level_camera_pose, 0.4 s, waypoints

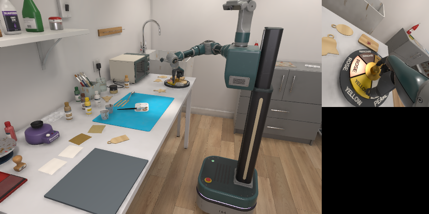R 128 510 1660, 0 100 1, 53 -1 85, 50, tips 15 3 125, 17 92 125, 6 43 74, -10 40 66, -21 39 60. Base. Camera 554, 0 41 91, 100 -1 0
R532628665500600501553499585050t500500500i500500500m500500500r500500500l500500500 B500500500

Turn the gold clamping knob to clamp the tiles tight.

R534628658500600500553500585050t500499500i497500500r500500499l500500499
